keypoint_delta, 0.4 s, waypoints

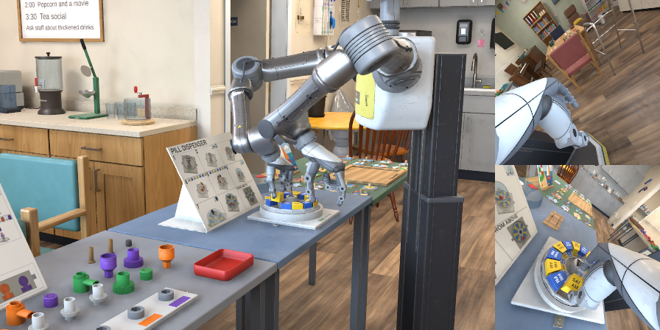R 108 502 2034, -1 100 0, 66 1 75, 16, tips 15 27 134, 16 70 135, 7 48 68, -11 47 60. L 204 397 1542, 1 100 0, -91 0 42, 35, tips 13 -15 134, 16 -86 135, 7 -47 80, -11 -43 71. Base. Camera 600, 0 20 98, 100 0 0

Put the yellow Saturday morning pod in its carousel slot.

R500516496510500511490500489t499510498i501490497m500500500r500499500 L500500501500499499499499498t500500500i500501500m500499499r500500500 B500500501
